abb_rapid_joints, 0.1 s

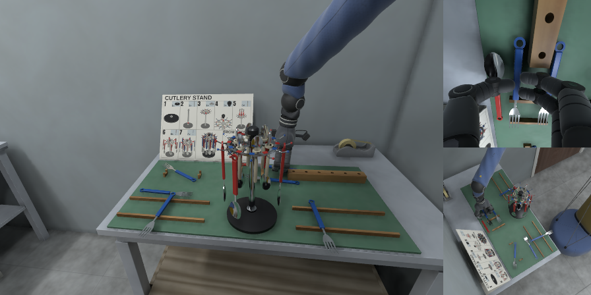R joints 81 38 -123 68 -47 12 -54, 854 -400 32, 0 12 -99, -100 1 0, 6, tips 0 -15 159, 15 13 160, -15 13 160. Torso joints 895. Base. Camera 76 -320 504, 88 16 -44, 15 -99 -5
MoveAbsJ [81.5,38.0,-123.2,68.3,-47.2,12.2,-54.2], vmax, fine, tool0;
g_MoveTo 5.9;
Set_thumb [0.0,-15.1,158.6];
Set_index [15.2,13.4,159.7];
Set_middle [-15.2,13.2,160.0];
Set_torso [895.2];
Set_base [0.0,0.0,0.0];

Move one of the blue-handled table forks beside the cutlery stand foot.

MoveAbsJ [81.9,38.2,-123.1,68.8,-47.7,12.1,-54.1], vmax, fine, tool0;
g_MoveTo 0.0;
Set_thumb [0.0,-11.0,156.0];
Set_index [15.2,10.8,158.4];
Set_middle [-15.2,9.5,158.2];
Set_base [0.0,-0.1,0.0];
